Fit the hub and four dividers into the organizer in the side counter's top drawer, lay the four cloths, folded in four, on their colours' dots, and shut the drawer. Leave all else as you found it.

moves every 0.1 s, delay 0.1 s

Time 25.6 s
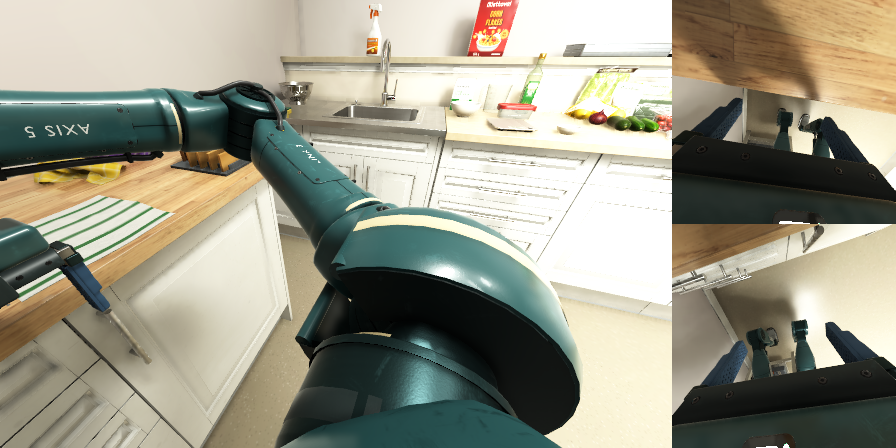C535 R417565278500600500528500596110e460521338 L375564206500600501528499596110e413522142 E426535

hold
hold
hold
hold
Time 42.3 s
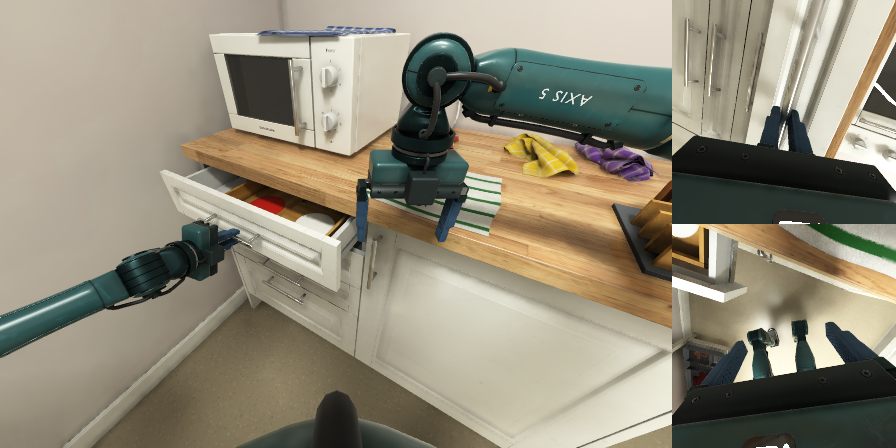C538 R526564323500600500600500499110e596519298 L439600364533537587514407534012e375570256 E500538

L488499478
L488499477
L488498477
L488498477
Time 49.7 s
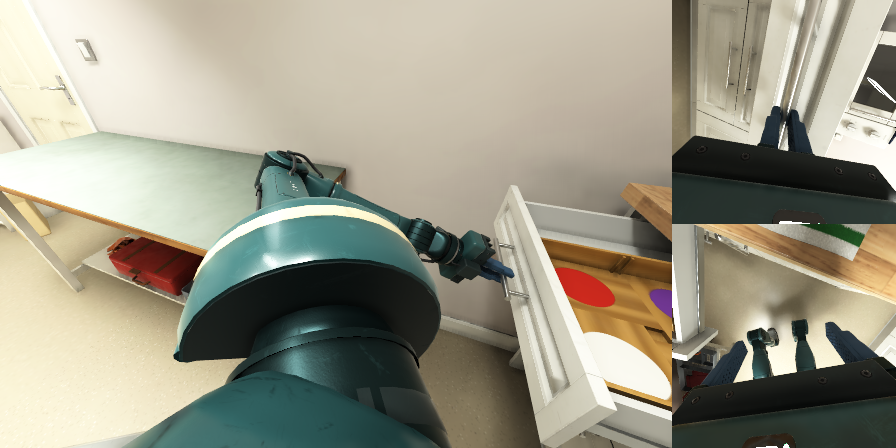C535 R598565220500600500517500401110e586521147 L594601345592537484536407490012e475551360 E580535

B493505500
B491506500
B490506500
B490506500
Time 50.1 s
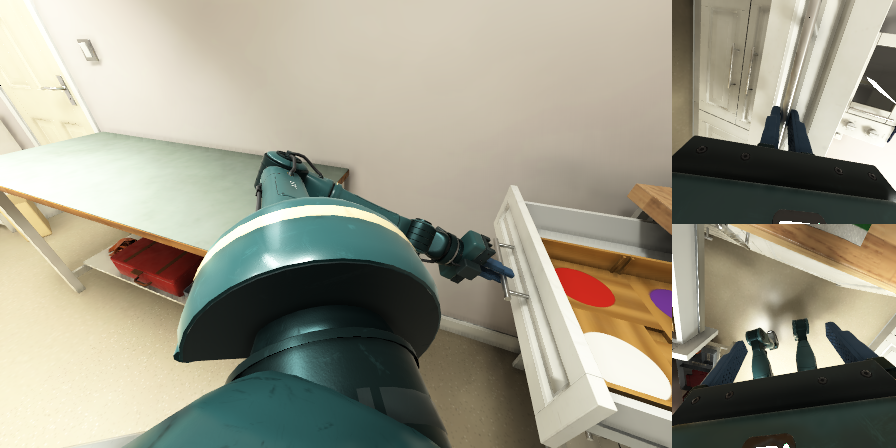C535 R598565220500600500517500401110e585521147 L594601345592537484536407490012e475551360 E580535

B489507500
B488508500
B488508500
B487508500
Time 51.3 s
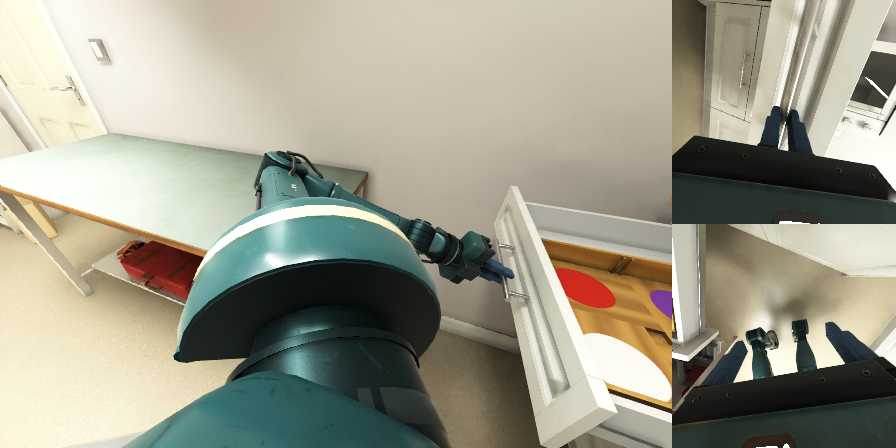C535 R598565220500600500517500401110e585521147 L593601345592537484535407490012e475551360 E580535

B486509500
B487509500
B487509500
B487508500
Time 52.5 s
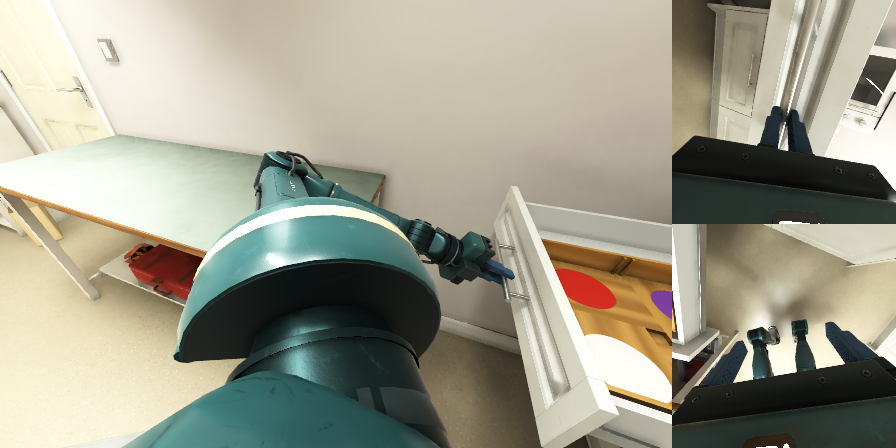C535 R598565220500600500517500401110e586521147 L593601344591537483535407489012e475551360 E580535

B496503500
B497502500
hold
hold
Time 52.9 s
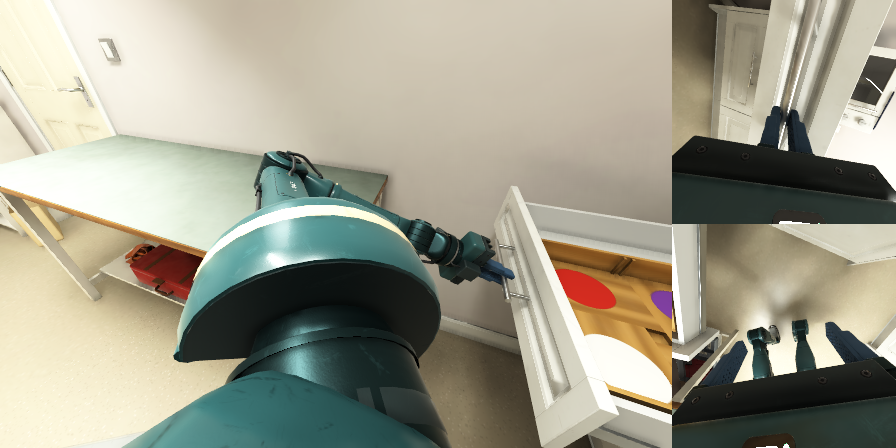C535 R598565220500600500517500401110e586521147 L593601344591537483535407489012e475551360 E580535

hold
hold
L500500500500500500500 E498500
E484501
E458502
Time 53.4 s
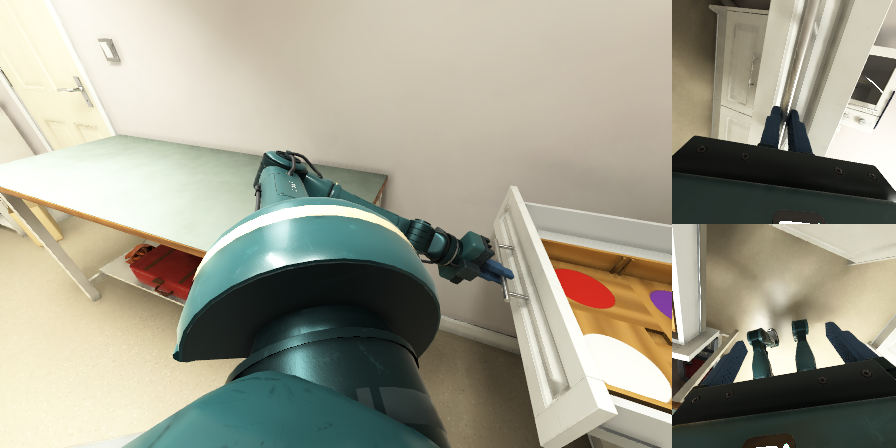C535 R598565221500600500518500402110e587521148 L592601345592537484535407489012e473551359 E579535

E424504
E392505
E367506
E355506
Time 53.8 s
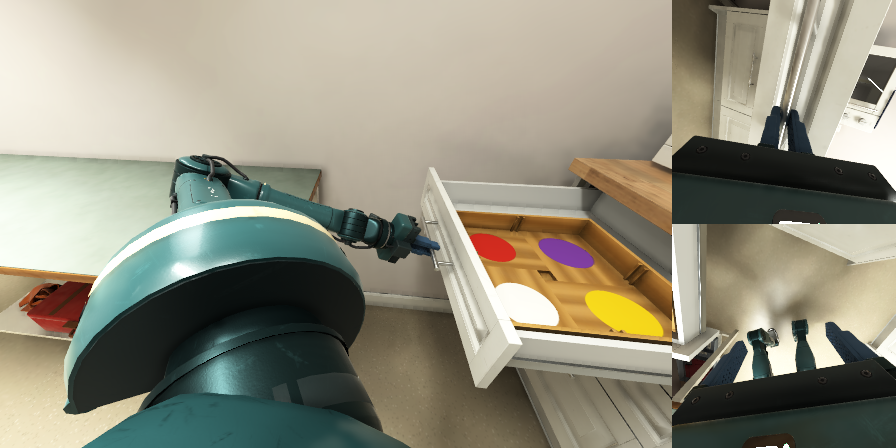C536 R596565252500600500548500412110e607520179 L551601368592537514537407501012e434550344 E561536

E354507
E366506
E390505
E424503
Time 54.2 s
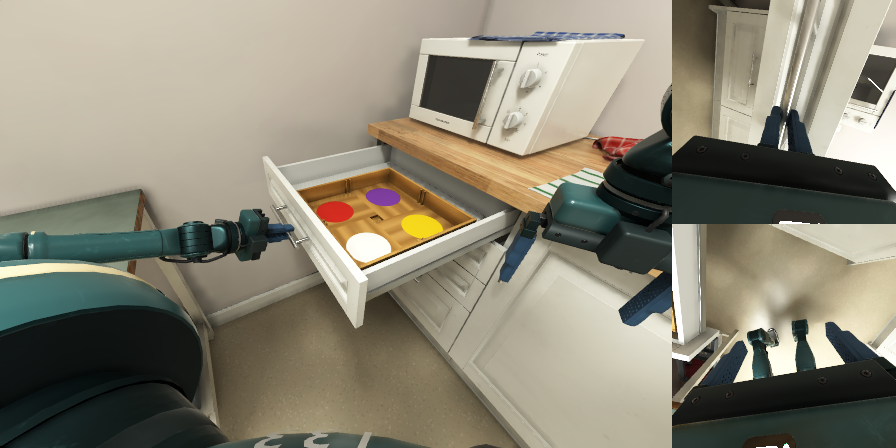C538 R565564302500600500589500455110e617520248 L463600372568537563530407521012e380550286 E527537

hold
hold
hold
hold
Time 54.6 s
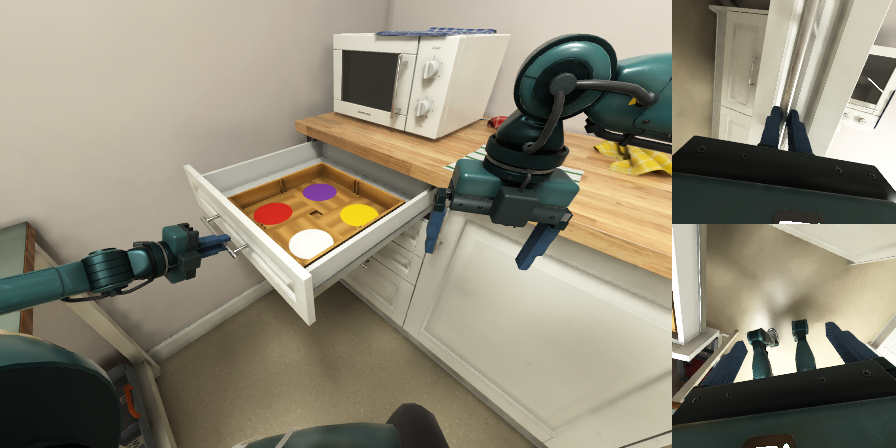C538 R550564313500600500596500473110e610519271 L435600362554537576525407527012e371550261 E515538

hold
hold
hold
L500500500499500499533
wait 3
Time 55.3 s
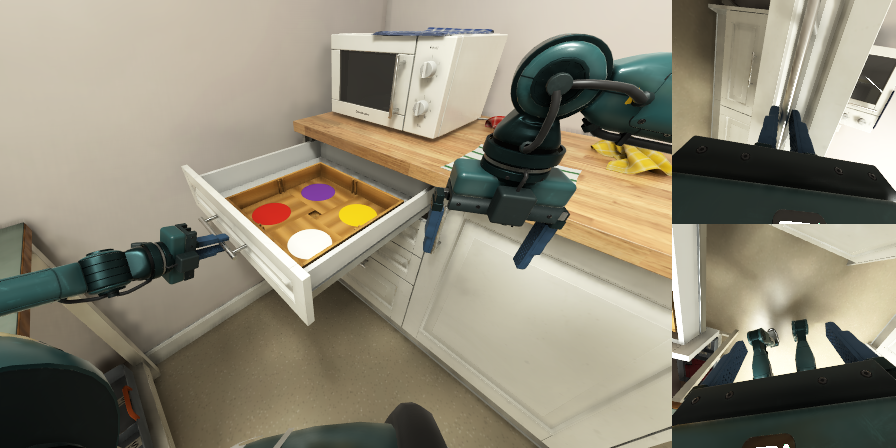C538 R549564313500600500596500473110e610519271 L435600361554536576524407527025e371550261 E515538

hold
hold
hold
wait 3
B497502500
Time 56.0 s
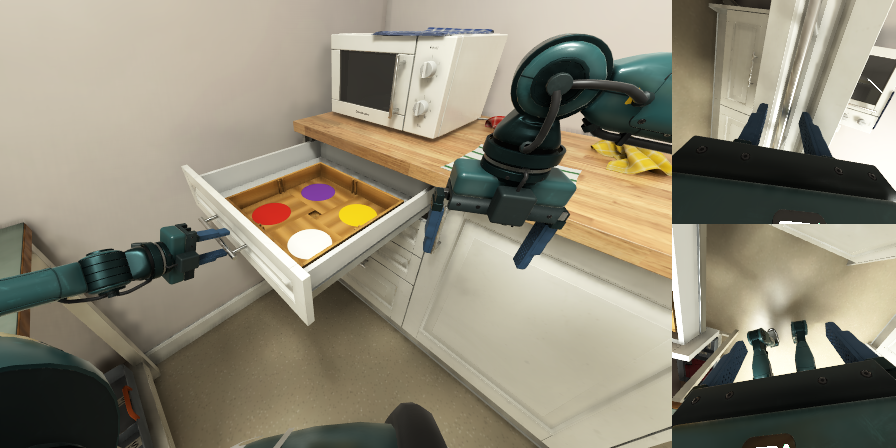C538 R549564313500600500596500473110e610519271 L435600361554537576524407528045e371549261 E515538

B488508500
B477515500
B472518500
B477514500
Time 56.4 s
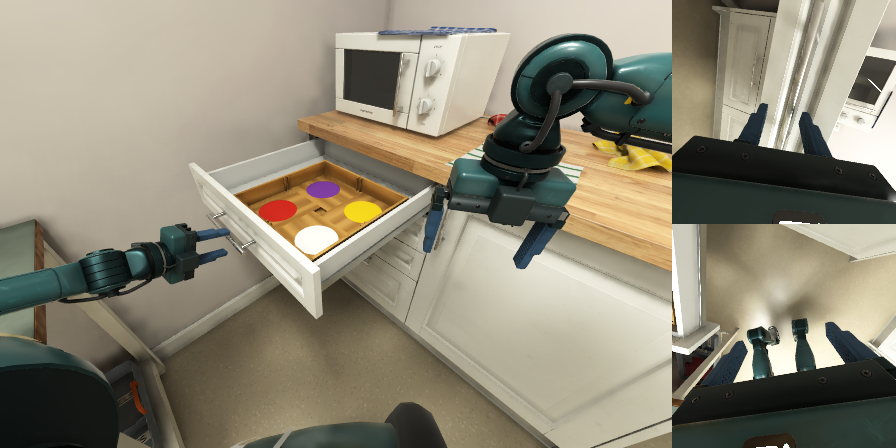C538 R549564313500600500596500473110e611520271 L435600362554537576524407528045e371549261 E515538

B489507500
hold
hold
hold
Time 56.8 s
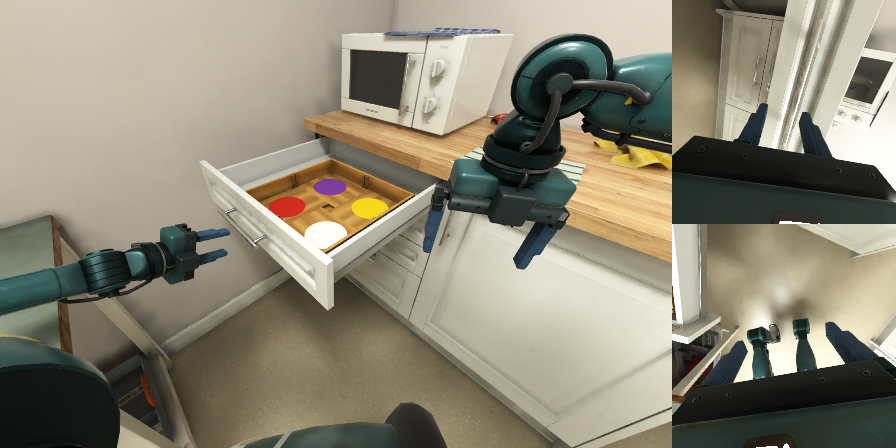C538 R549564313500600500596500473110e610519271 L435600361554537576524407528045e370549260 E515538

hold
hold
hold
R500496500e500496500 L500496500e500496500
R500490500e500490500 L500490500e500490500
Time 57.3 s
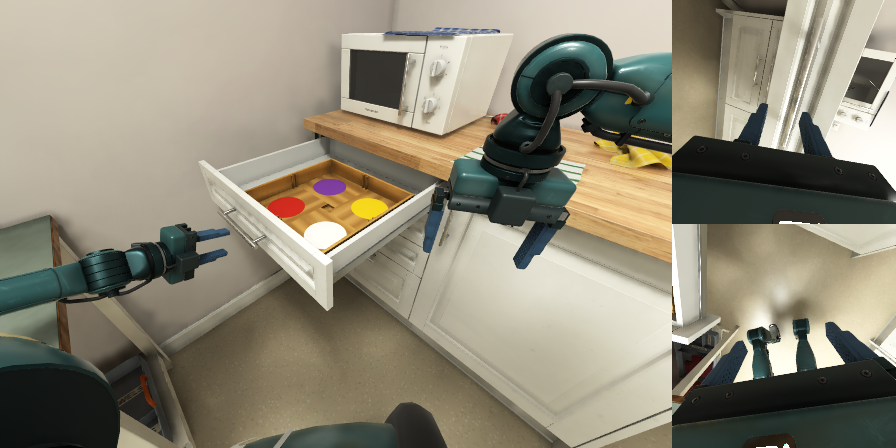C538 R549564313500600500596500473110e610519271 L435600361554537576524407528045e371549261 E515538

R500483500e500483500 L500484500e500484500
R500479500e500479500 L500479500e500481499
R500474500e499477500 L500474500e500479497
R500473500e499476500 L500472499e500479497
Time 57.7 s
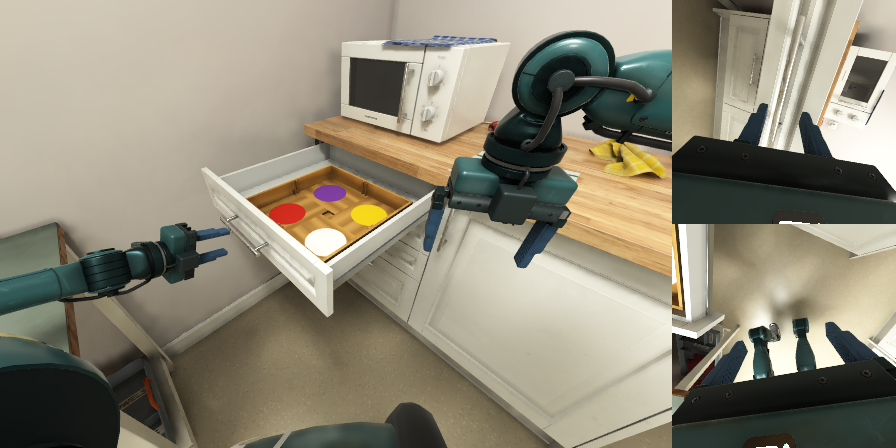C538 R549563313500600500596500473110e610519271 L435599362554536576524407527045e371549260 E515538

R500475500e499476500 L499474499e500479498
R500477500e500477500 L499476500e500478499
R500477500e500477500 L499476500e500478500
R500478500e500477500 L500477500e500478500
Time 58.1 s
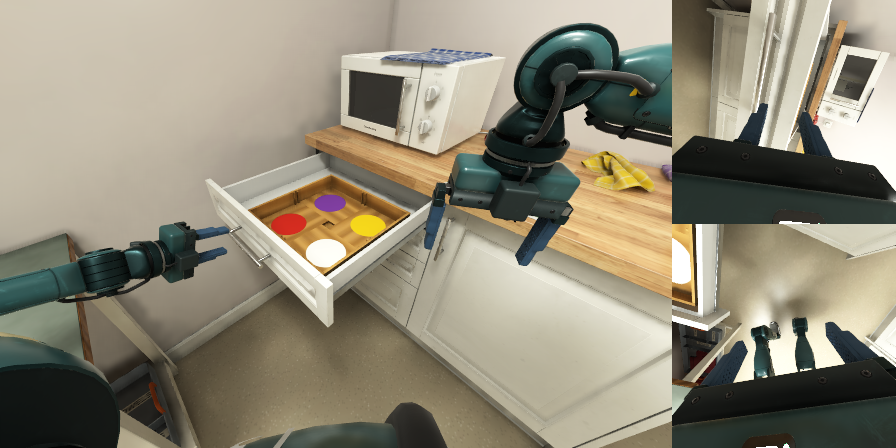C538 R549562313500600500596500473110e610519271 L435599362554536576524407527045e370550260 E515538

R500477500e500477500 L500477500e500478500
R500477500e500477500 L500476500e500478499
R500477500e500477500 L499476500e500478499
R500478500e500477500 L499477499e500478499
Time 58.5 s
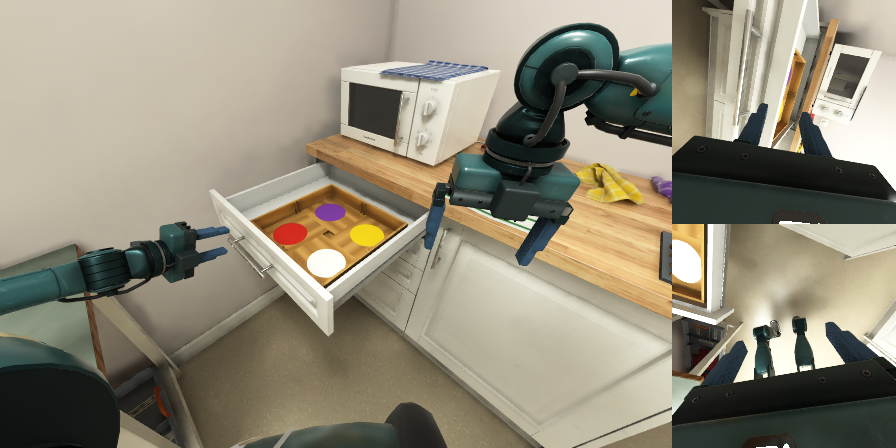C538 R549563313500600500596500473110e610519271 L435599362554536576524407527045e370550260 E515538

R500477500e500476500 L499476500e500478499
R500478500e500477500 L500478500e500478500
R500482500e501479500 L500482500e500477502
R500490500e501486500 L500489500e500484502
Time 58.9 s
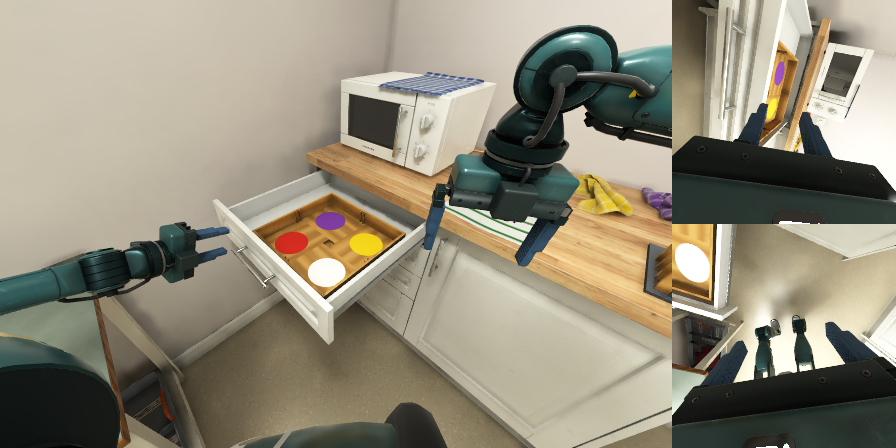C538 R549563313500600500596500473110e610520271 L435599362554536576524407527045e370551260 E515538

R500496500 Le500494500
R500499500
L500500500
hold
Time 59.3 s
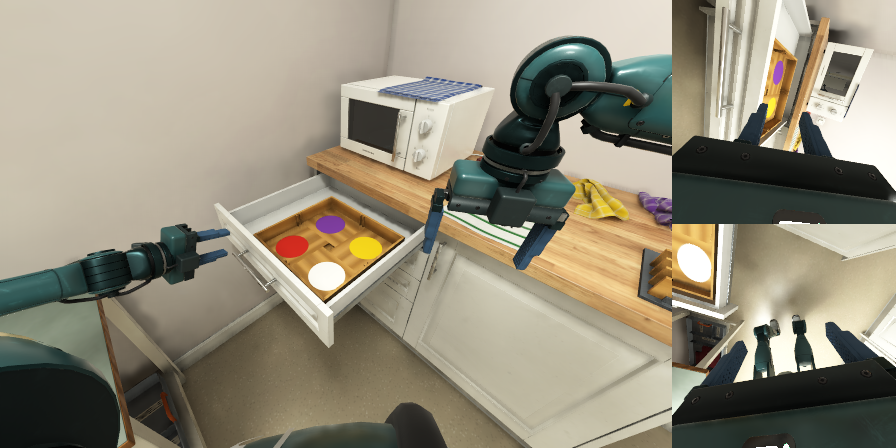C538 R549564313500600500596500473110e610519271 L435600362554537576524407528045e371550261 E515538

hold
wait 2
L499499501500499499500
L497500502499498499500
L496500503499497499500
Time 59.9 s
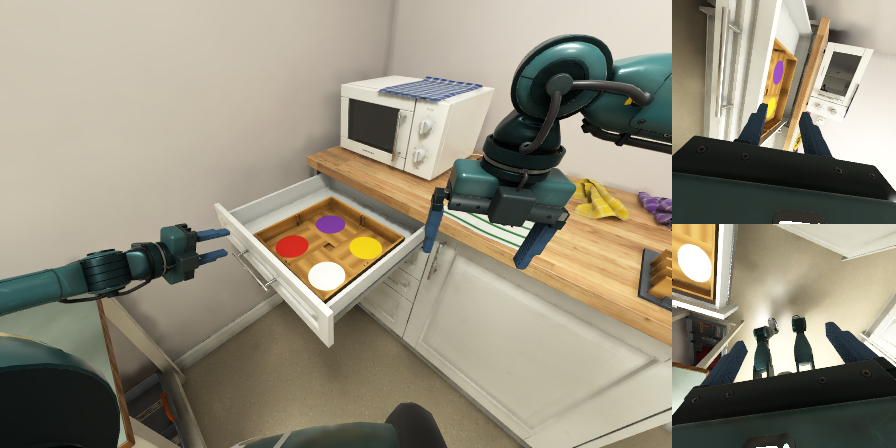C538 R549564313500600500596500473110e610519271 L434600362554536576523407528045e371550261 E515538

L495501503498496498500
L494500504498495497500
L493500505497494497500
L492501505497493496500
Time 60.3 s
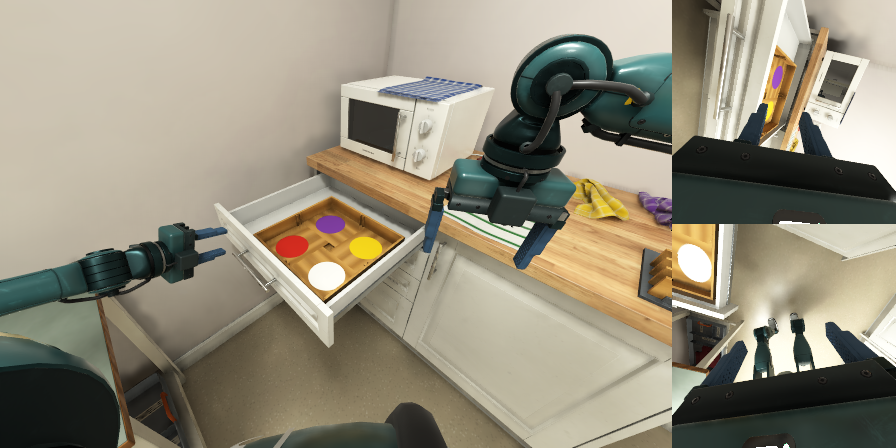C538 R549564313500600500596500473110e610519271 L432600363551537578519407531045e371551260 E515538

L492501506496492495500
L492502506496492494500
L492503506495492494500e501509498
L492503507495491494500
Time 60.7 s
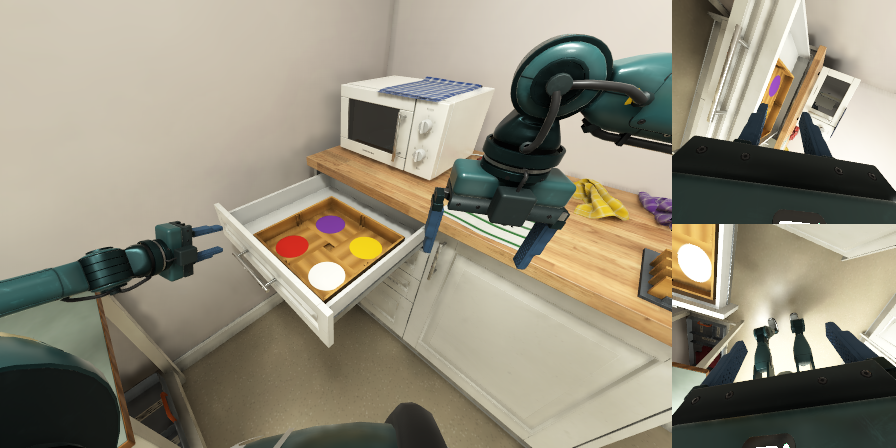C538 R549564313500600500596500473110e610519271 L429601365545538581509408538045e371553260 E515538

L493504506494490493500
L494505506493490492500
L495506506493490491500
L497506506492490490500e503513502
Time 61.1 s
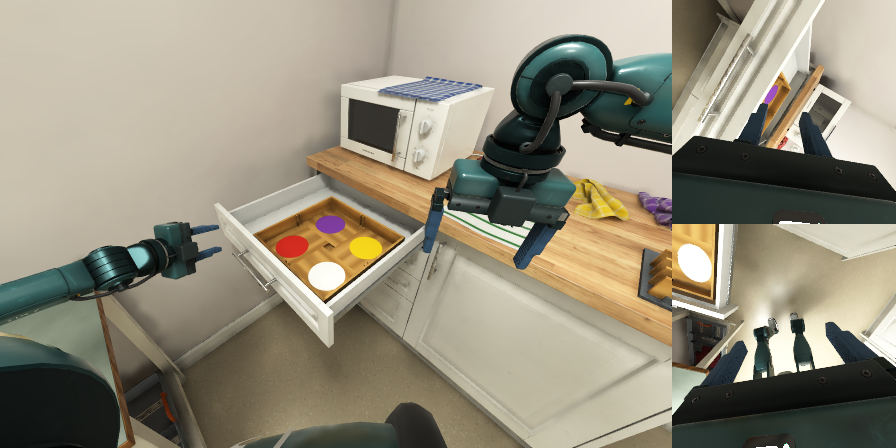C538 R549564313500600500596500473110e610519271 L426603368537542583491413548045e372559260 E515538

L500507506491491490500e504514504
L503507505491491490500
L506508505491492489500
L510508504490492488500e506514509
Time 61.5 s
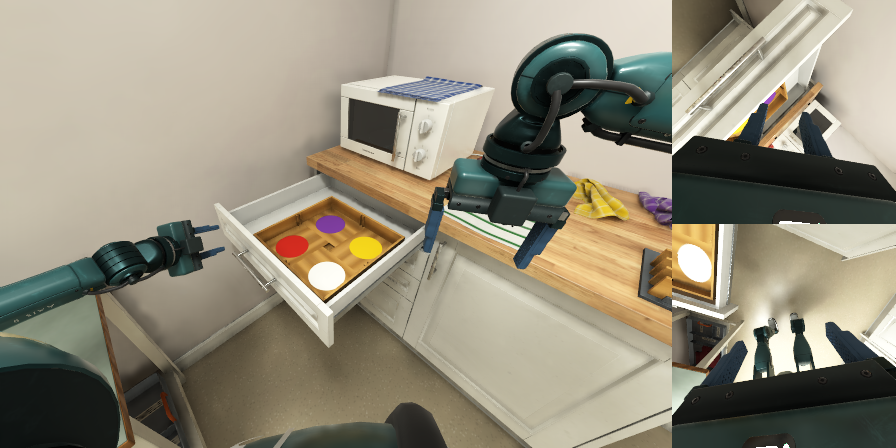C538 R549564313500600500596500473110e610519271 L427606371533547582471422556045e374564262 E515538

L513508504489493488500e507515510
L518508504488494488500
L521507504488495488500
L525505502488496489500
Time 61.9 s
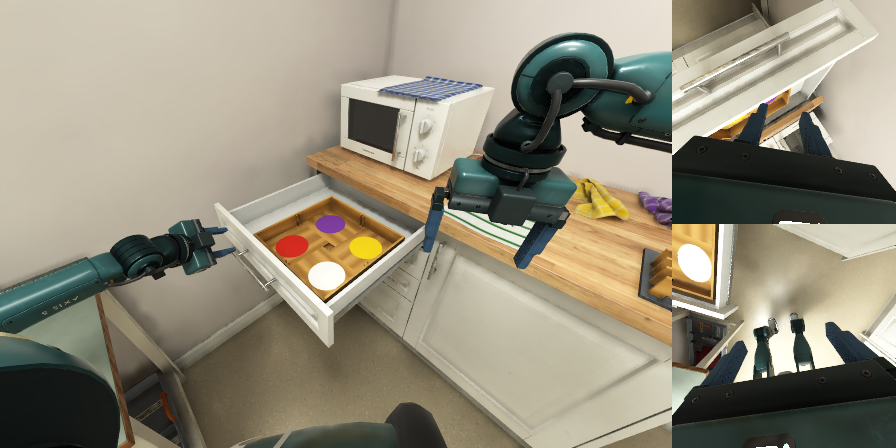C538 R549564313500600500596500473110e610519271 L432609372534553578455437563045e376569265 E515538

L529503501487497489500e510511518
L533501500487498489500e511508521
L534500500487499490500e511506522
L536498498486501491500e512504523
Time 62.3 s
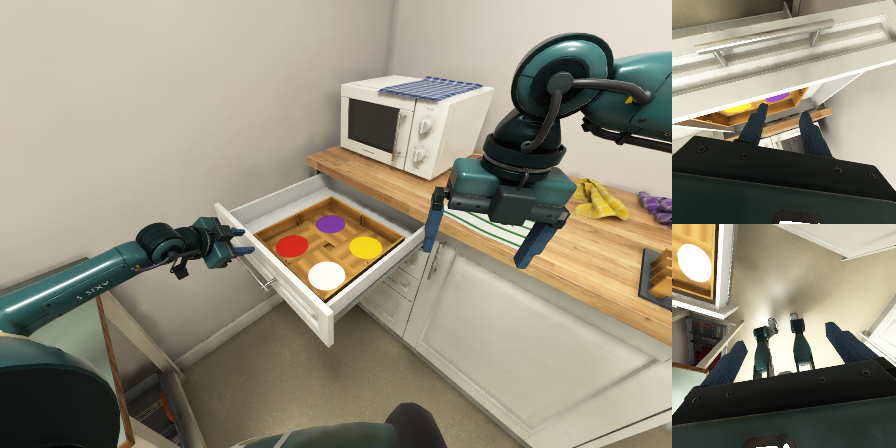C538 R549564313500600500596500473110e610519271 L447611373541562567442461572045e382575275 E515538

L537494496486502493500e513502525
L539492494487503494500e513500525
L539490493487504495500e514497527
L537488491487504496500e514494526
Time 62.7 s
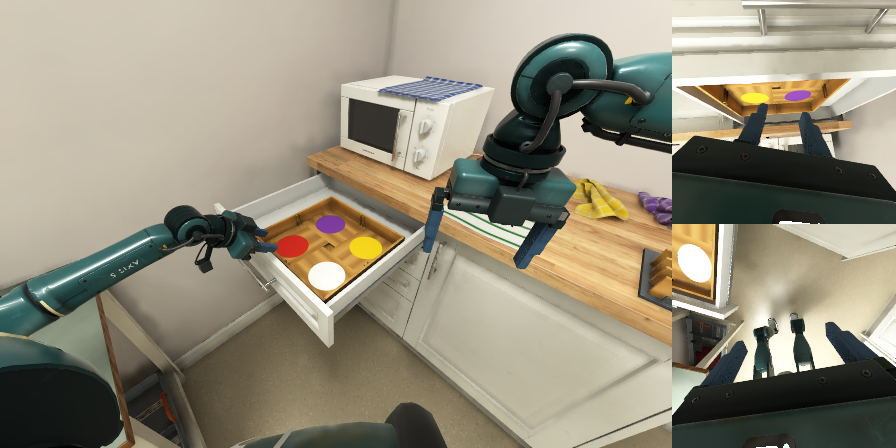C538 R549564313500600500596500473110e610519271 L461609371549568554442479579045e386575284 E515538

L535486489488505498500e514492525
L533485488489506499500e514489526
L529484487489506501500e514487525
L526483486489505503500e514485524
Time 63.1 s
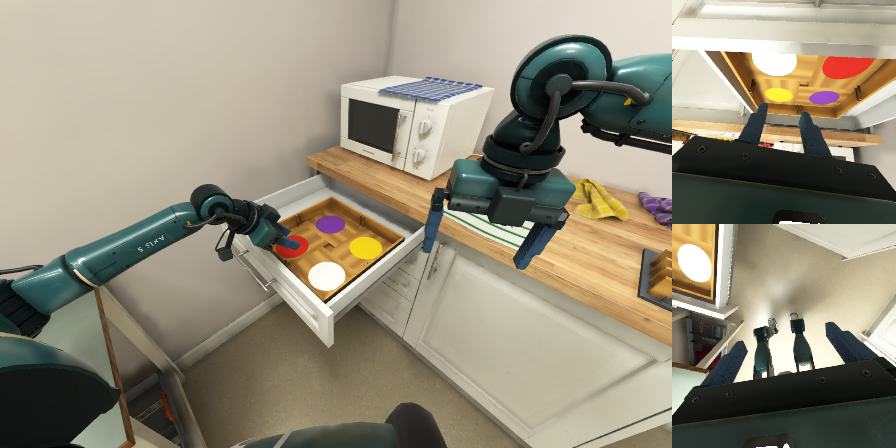C538 R549564313500600500596500473110e610519271 L478602366555576535448498586045e394571297 E515538

L523482485490505504500e515481524
L519482485491505505500e514479522
L516481485491505507500e512476520
L512482485492505508500e513475519
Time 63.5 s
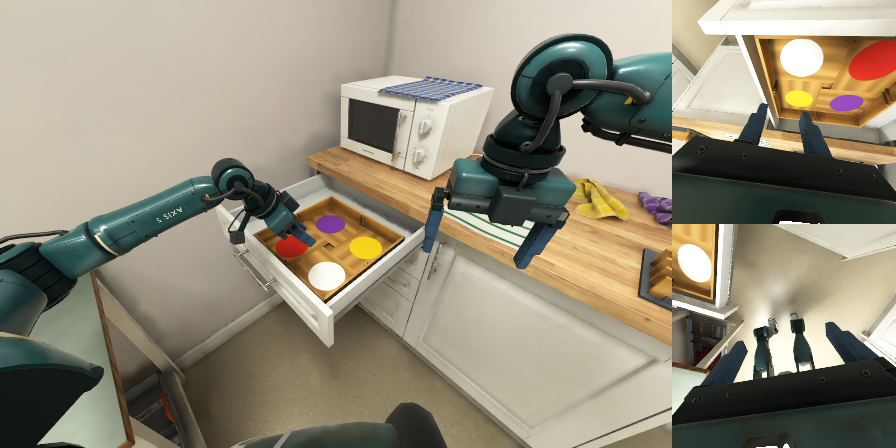C538 R549564313500600500596500473110e610519271 L487595360551583520455507589045e399562307 E515538

L508482486493504508500e512476516
L504482487494503509500e510475513
L501482488495502510500e510473512
L499482488495501510500e508473509
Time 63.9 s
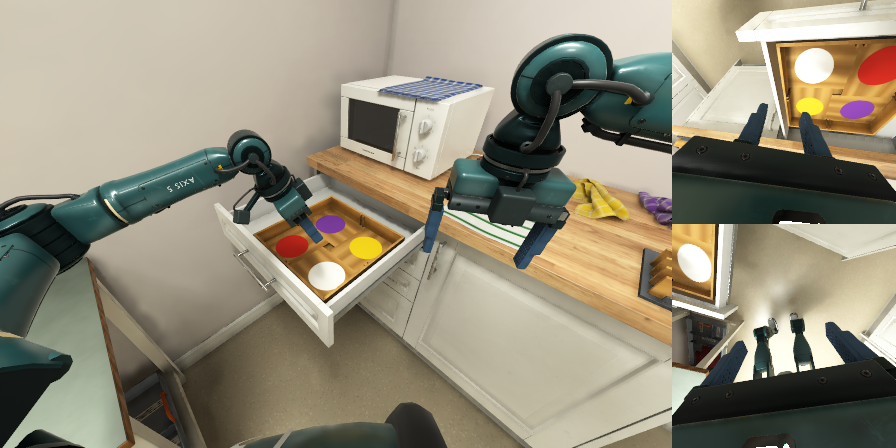C538 R549564313500600500596500473110e610519271 L490588354542590510458510590045e403554311 E515538

L497483489496501510500e509475508
L495483491497500510500e507474507
L493484492497500510500e507475504
L492484492497499510500e507474503
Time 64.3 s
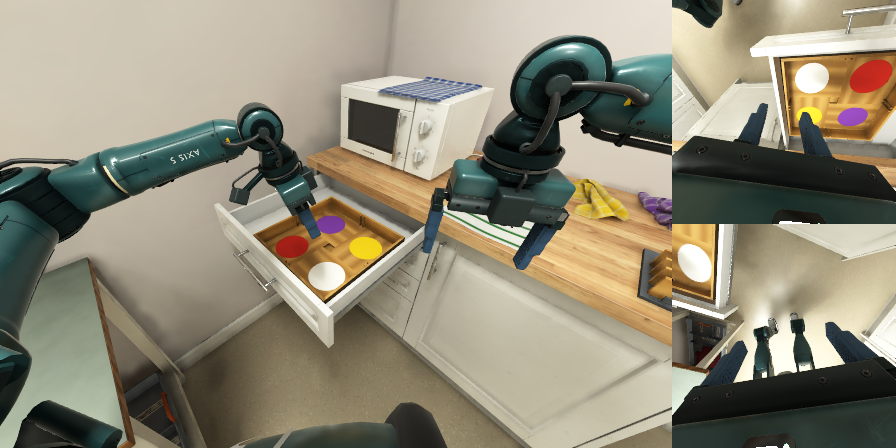C538 R549564313500600500596500473110e610520271 L489581350528596504458509590045e407543315 E515538

L492485493498499509500e507476502
L492484493498499508500e506478501
L491486494498499508500e504482500
L491488495499498507500e504482499
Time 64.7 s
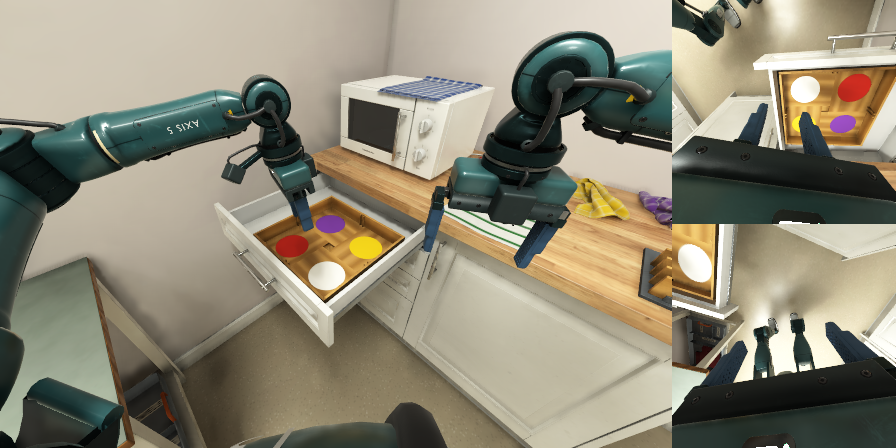C538 R549564313500600500596500473110e610519271 L485573346514599501456505590045e409531316 E515538

L492488496499498507500e504484499
L493489496500498506500e504486499
L494491497500499505500e503489499
L494492497500499504500e501490498
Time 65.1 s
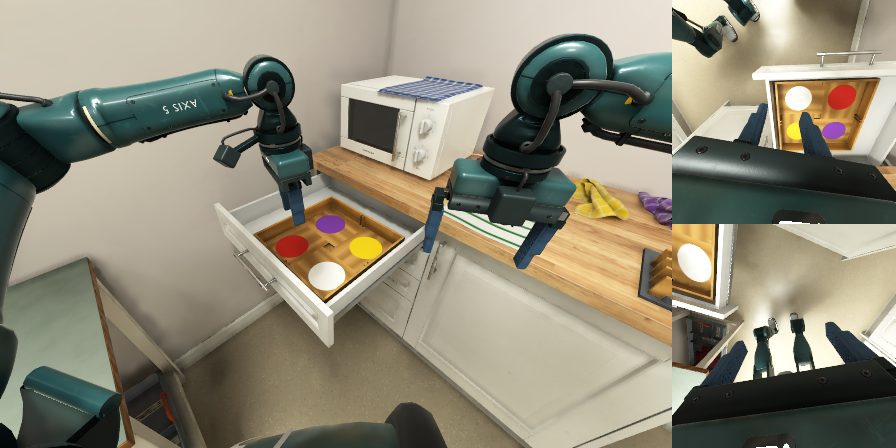C538 R549564313500600500596500473110e610519271 L482569345505600500453502588045e410526315 E515538

L495494498499499503500e501491498
L497496499499499502500
L499497500
hold
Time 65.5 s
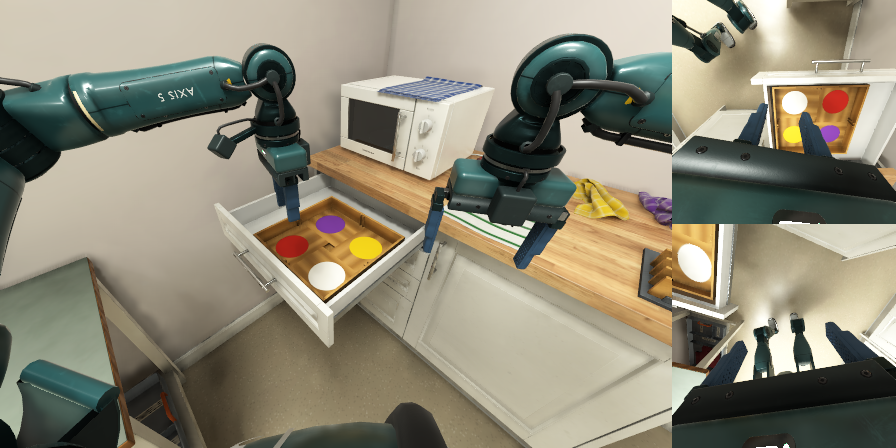C538 R549564313500600500596500473110e610519271 L480566344500600500452501588045e411522314 E515538

L500500500
hold
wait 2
B505497494
B514491483
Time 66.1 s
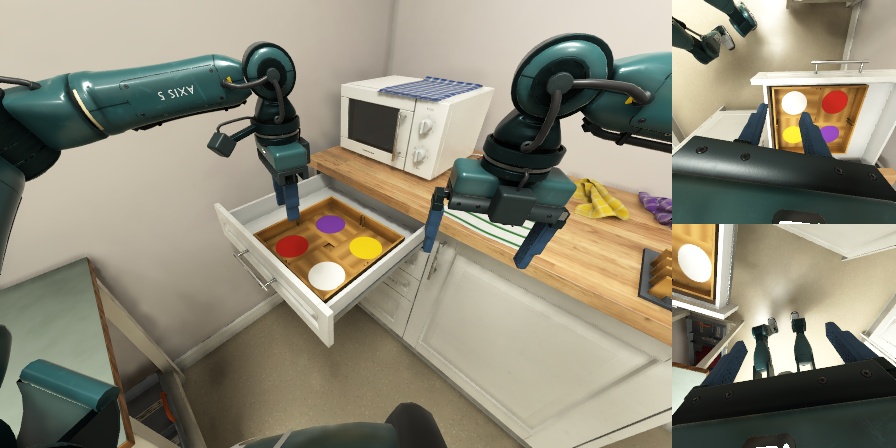C538 R549564313500600500596500473110e611519271 L480566344500600500452501588045e412522315 E515538

B525484469
L503501501500500501500 B536477456
B544471445
B549467438
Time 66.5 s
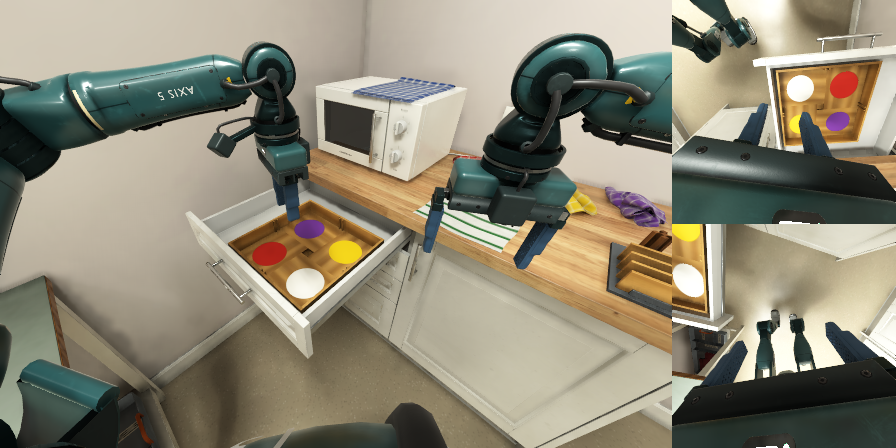C538 R550564313500600500596500473110e614519271 L480566344500600500452500588045e416522319 E515538

B552464434
B553463432
B551464434
B546469441
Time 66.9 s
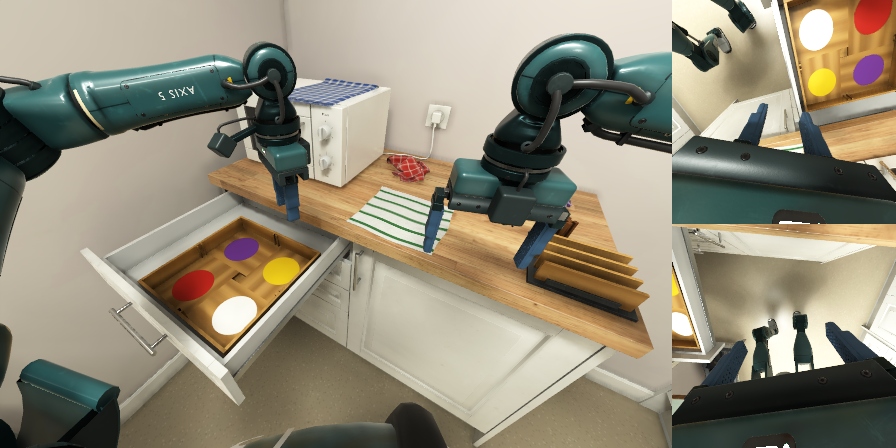C538 R549564313500600500596500473110e614519270 L480566344500600500452500588045e415522318 E515538

B540474449
B531480461
B520487475
B509494488
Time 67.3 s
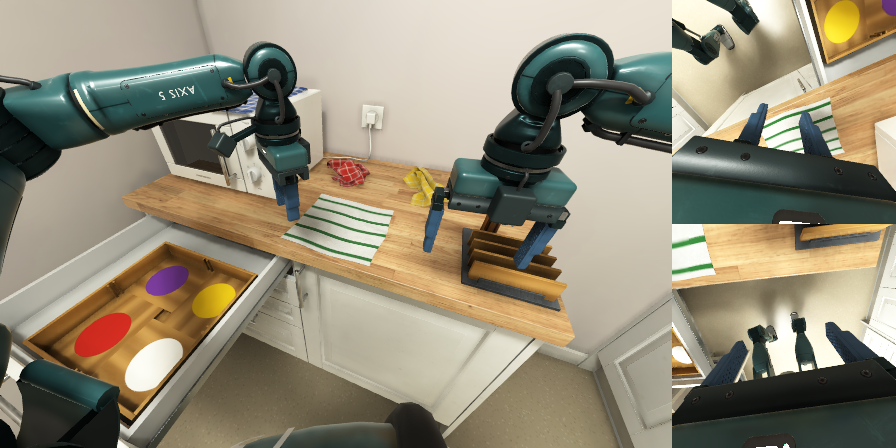C538 R549564313499600500596501473110e611519270 L480566344500600499452500588045e412522315 E515538

B504500491
L498499499 B506503483
B514504470
B521504456
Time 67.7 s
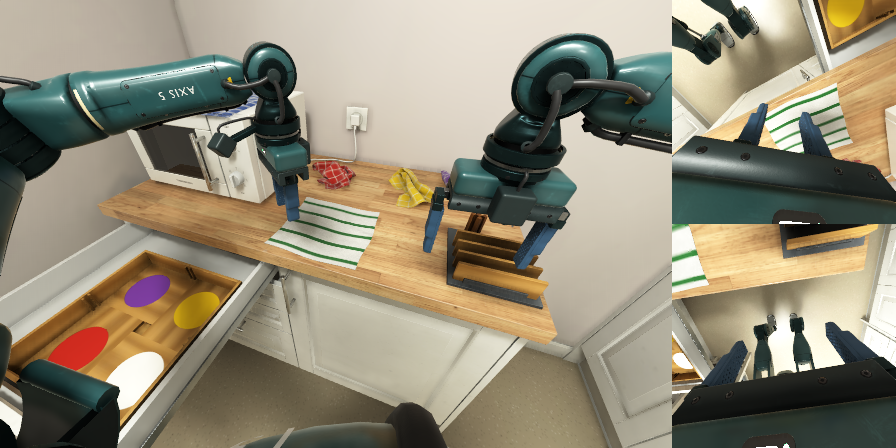C538 R549564313500600500596500473110e612519271 L480566344500600500452500588045e413522317 E515538

B526505444
B530506435
B533506429
B535506426
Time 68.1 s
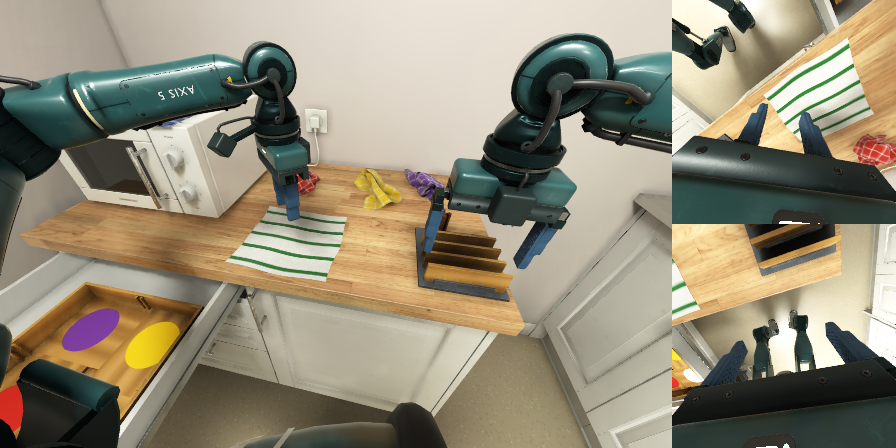C538 R549564313500600500596500473110e612519270 L480566344500600500452500588045e414522319 E515538

B536506422
B535507424
B533506427
B530506434
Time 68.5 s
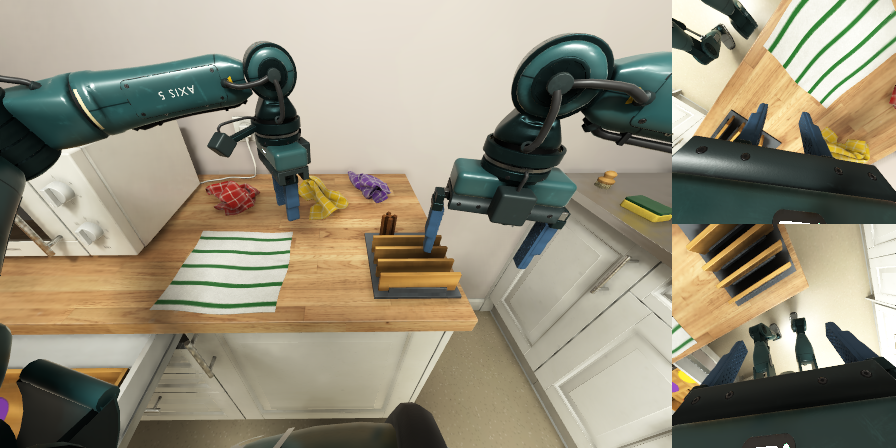C538 R549564313500600500596500473110e610519271 L480566344500600500452500588045e411522314 E515538

B526505443
B521505453
B515503466
B509502480
